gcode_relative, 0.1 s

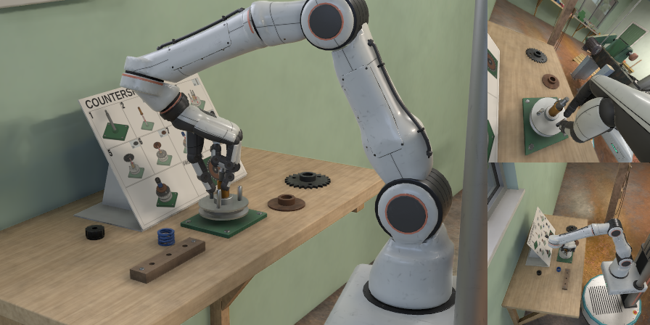R 497 -143 103, -5 -4 -100, -81 -58 6, 2, tips 22 50 176, 23 81 178, 9 64 89, -14 61 79, -31 60 72. Base. Camera -124 1343 652, 34 -89 -30, -94 -35 -2

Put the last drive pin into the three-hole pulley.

G91 G1 X8.0 Y5.7 Z2.4 A0.0 B0.0 C0.0 S19.6
M100 (thumb) 0.2 -5.9 0.0
M100 (index) -0.1 5.1 0.1
M100 (middle) 0.0 0.3 2.8
M100 (ring) 0.0 -1.2 3.3
M100 (little) 0.4 -1.2 2.7
